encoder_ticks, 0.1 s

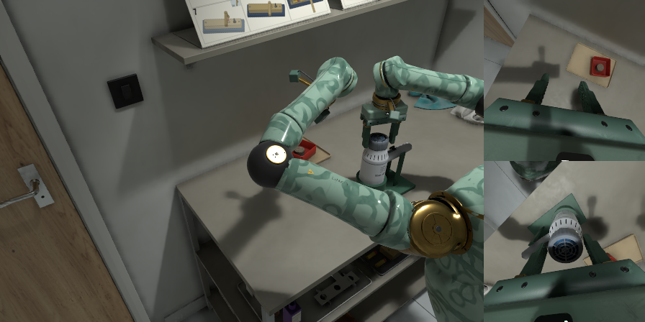R joints 115 -12 -73 66 146 -139 -43, 482 113 220, 1 -2 -100, 7 100 -2, 69. L joints 149 60 -107 115 -137 119 -141, 532 349 295, 49 30 -82, 52 -86 0, 56. Torso joints 201. Base. Camera -269 629 802, 80 -11 -59, -20 -98 -8
3358,1910,1218,2804,3706,467,1563,69,3744,2736,835,3357,491,3404,445,56,201,0,0,2048

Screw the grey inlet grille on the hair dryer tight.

3358,1911,1218,2804,3707,467,1563,29,3743,2735,835,3356,491,3404,446,56,201,0,0,2048
